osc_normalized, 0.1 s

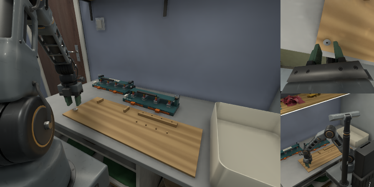R 369 284 61, 0 0 -100, 46 -89 0, 36. Base. Camera 11 -287 377, 81 42 -41, 46 -89 1

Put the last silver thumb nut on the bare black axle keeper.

[-0.002, 0.001, -0.061, 0.002, 0.006, -0.007, 0.24, 0.000, 0.000, 0.000]
